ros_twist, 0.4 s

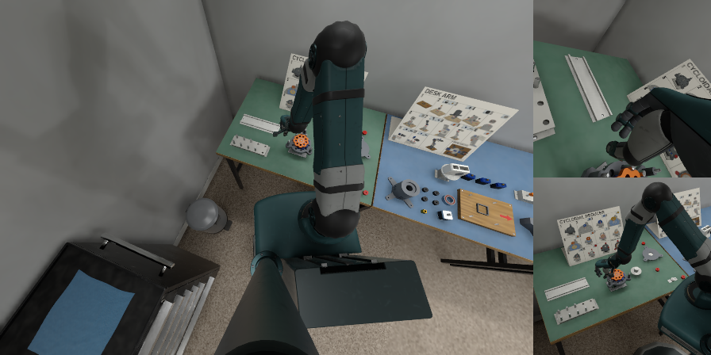R 547 41 149, 1 -2 -100, 100 8 0, 15, tips 15 32 124, 24 61 125, 6 62 125. Base. Camera -5 169 926, 36 -2 -93, -7 -100 0

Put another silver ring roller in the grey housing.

twist: {linear: {x: -0.037, y: 0.217, z: -0.065}, angular: {x: 0.01, y: 0.00, z: 0.43}}
gripper: {position: 0.015}
thumb: {thumb_x: 0.000, thumb_y: 0.000, thumb_z: 0.000}
index: {index_x: 0.000, index_y: 0.000, index_z: 0.000}
middle: {middle_x: 0.000, middle_y: 0.000, middle_z: 0.000}
cmd_vel: {linear: {x: 0.000, y: 0.000}, angular: {z: 0.000}}
